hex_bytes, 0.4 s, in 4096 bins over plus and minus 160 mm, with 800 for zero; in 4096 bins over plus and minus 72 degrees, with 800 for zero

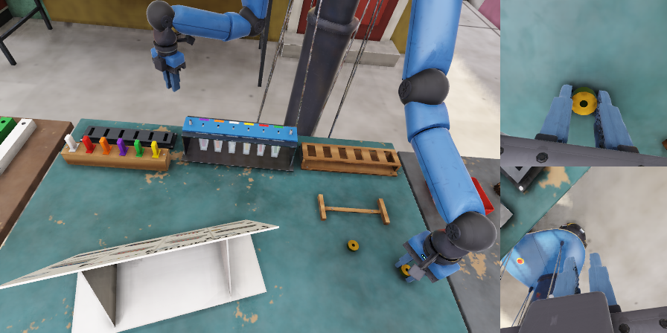R -215 576 790, 1 100 0, -84 0 55, 16. L 451 670 224, 0 100 -1, -40 0 92, 28. Base. Camera 692, 6 78 62, 100 -8 0

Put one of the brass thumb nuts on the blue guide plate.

7F9801803800800800D3F8FD9686807F87FB83AD06800800800
